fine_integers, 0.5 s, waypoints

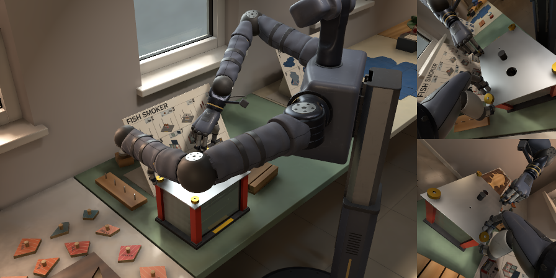R 410 44 184, 1 -1 -100, 28 96 -1, 33, tips 15 23 124, 23 71 126, 6 71 125, -10 41 65, -22 39 59. L 499 245 182, 0 0 -100, 24 97 0, 33, tips 15 -23 125, 24 -71 125, 6 -70 125, -10 -40 66, -21 -39 60. Base. Camera -74 1307 1062, 30 -79 -53, -94 -35 -1
41000,4398,18392,4480,31034,-95,3270,1467,2315,12440,2335,7062,12584,592,7108,12527,-964,4059,6548,-2159,3935,5902,49908,24534,18227,3844,31152,-14,3283,1499,-2276,12459,2394,-7088,12513,594,-7030,12497,-973,-4039,6641,-2140,-3937,5955,0,0,0

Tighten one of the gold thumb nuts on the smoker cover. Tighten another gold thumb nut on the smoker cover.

40937,4490,18350,4468,30942,-171,3299,1484,2307,12438,2402,7073,12606,594,7101,12531,-968,4058,6559,-2135,3931,5844,49645,24915,18199,3860,31266,49,3267,1543,-2217,12447,2389,-7002,12510,591,-7037,12494,-974,-4040,6642,-2087,-3945,5899,-10,0,2
